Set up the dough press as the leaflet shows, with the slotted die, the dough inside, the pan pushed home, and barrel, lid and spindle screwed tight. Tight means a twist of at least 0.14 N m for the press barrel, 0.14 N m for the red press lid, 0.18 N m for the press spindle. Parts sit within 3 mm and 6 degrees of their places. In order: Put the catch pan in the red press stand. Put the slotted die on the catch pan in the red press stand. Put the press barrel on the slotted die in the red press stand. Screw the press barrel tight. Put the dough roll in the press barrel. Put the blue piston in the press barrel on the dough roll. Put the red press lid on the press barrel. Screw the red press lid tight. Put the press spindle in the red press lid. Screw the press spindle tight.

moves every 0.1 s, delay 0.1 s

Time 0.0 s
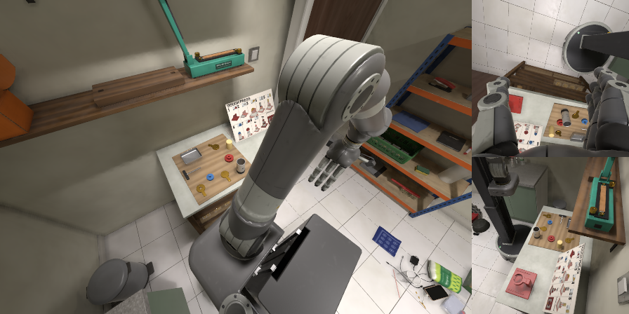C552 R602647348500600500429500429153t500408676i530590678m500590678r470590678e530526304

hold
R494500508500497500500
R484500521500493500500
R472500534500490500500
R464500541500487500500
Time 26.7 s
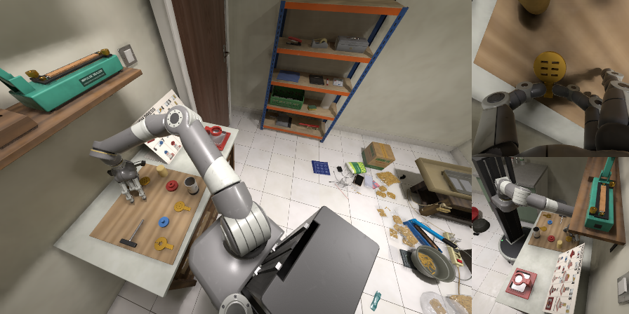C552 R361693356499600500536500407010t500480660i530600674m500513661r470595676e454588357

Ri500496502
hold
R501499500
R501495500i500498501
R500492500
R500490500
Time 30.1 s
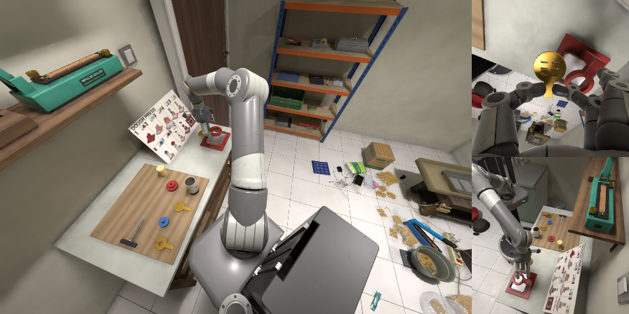C552 R459664430513599497497504600010t500480660i530595676m500513661r470595676e507561360

R530516535501519499500
R522513525501513499500
R513510515501507500500
R506504507501503500500
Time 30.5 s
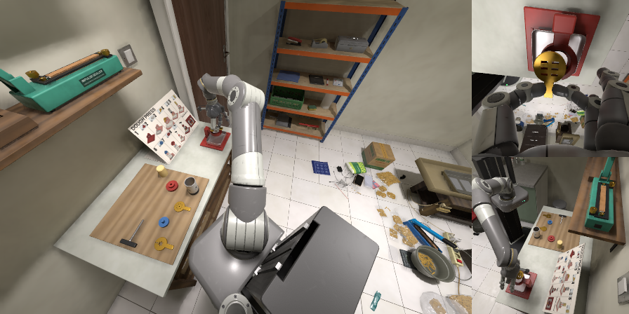C552 R472671446513599492528504596010t500480660i530595676m500513661r470595676e506575367

hold
hold
hold
R500505499499501501500
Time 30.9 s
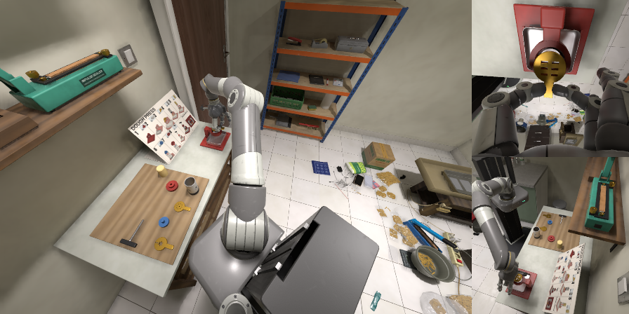C552 R473672447513599492530503595010t500480660i530595676m500513661r470595676e506575368

R500510499497502502500
R501512500497502501500
R500510500
R499508500
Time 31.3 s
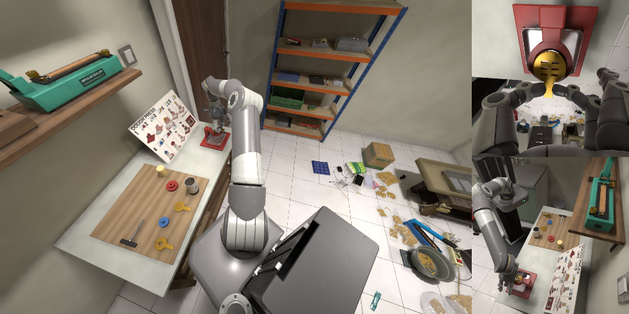C552 R473676447512599489532507594010t500480660i530595676m500513661r470595676e506579369

R500506500500500501500
hold
R500501500
R500501500
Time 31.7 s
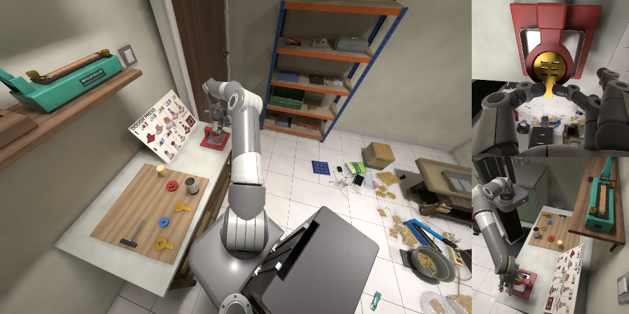C552 R473678447511599489532507594010t500480660i530595676m500513661r470595676e506580370

hold
Rt500516489m500478486
Rt500506497m500492496
Rt500499500m500501500
Rt500498500m500502500
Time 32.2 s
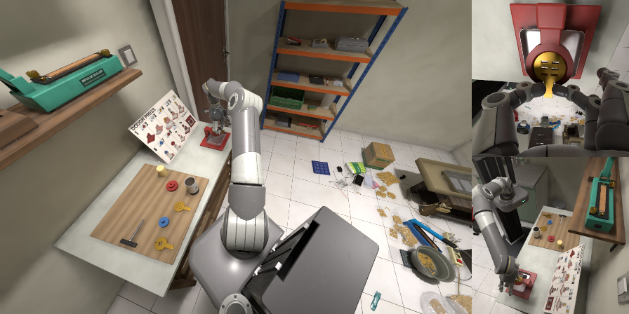C552 R473678447511599489532507594010t500480660i530595676m500513661r470595676e506580370

Rt500496500m500504500
Rt500495500m500505501
Rt500491500i500514492m500512500r500514493
Rt500492499i500517491m500512500r500520489
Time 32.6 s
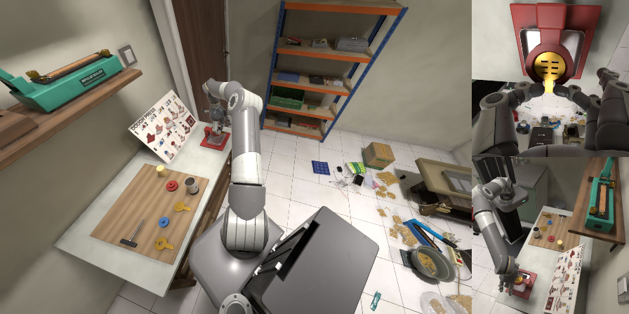C552 R473678447511599489532507594015t500477659i530595676m500516660r470595676e506580370

Ri500519489m500511500r500522486
R500501500t500498498i500515489m500508500r500516489
Rt500503499i500512490r500511491
Ri500509492m500503501r500507494
